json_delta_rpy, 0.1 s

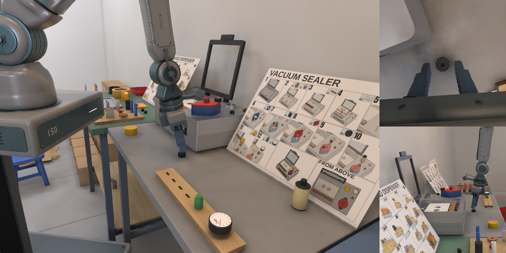R 459 108 39, 21 8 -97, 35 -94 0, 36. Camera 560 -583 337, -10 94 -32, 99 12 3

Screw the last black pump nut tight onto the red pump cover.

{"arm": {"position": {"x": 0.0, "y": 0.0, "z": -4.7}}}
